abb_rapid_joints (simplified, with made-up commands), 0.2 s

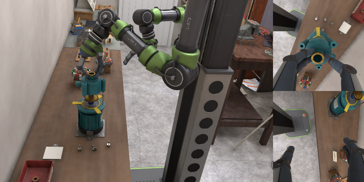R joints -23 -50 141 16 -110 25, 152 -162 1040, 28 11 -95, 96 -4 28, 126, tips 0 -75 146, 12 74 147, -12 74 147. L joints -43 -6 119 -35 -92 -126, 387 17 1080, 0 0 -100, 94 33 0, 21, tips 0 20 144, 12 -18 146, -12 -19 147. Torso joints 835. Base. Camera 388 1026 1607, -17 -85 -51, -99 14 9
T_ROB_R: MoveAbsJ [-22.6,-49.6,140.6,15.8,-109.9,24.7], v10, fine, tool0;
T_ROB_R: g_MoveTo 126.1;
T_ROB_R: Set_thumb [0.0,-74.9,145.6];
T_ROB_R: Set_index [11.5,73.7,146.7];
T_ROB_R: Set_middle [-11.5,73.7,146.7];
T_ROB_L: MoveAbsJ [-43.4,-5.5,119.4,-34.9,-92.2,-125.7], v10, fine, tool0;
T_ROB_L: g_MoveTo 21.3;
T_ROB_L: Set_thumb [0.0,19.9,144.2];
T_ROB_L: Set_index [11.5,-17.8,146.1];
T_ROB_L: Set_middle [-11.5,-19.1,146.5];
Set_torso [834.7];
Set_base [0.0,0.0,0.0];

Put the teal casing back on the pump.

T_ROB_R: MoveAbsJ [-22.7,-49.6,140.5,15.9,-109.8,24.8], v10, fine, tool0;
T_ROB_R: Set_index [11.5,73.6,146.7];
T_ROB_R: Set_middle [-11.5,73.6,146.7];
T_ROB_L: MoveAbsJ [-43.4,-5.8,119.0,-34.8,-91.5,-125.5], v30, fine, tool0;
T_ROB_L: g_MoveTo 6.4;
T_ROB_L: Set_thumb [0.0,-8.0,130.3];
T_ROB_L: Set_index [11.5,5.2,136.1];
T_ROB_L: Set_middle [-11.5,5.9,135.5];
Set_base [0.2,-0.1,0.0];
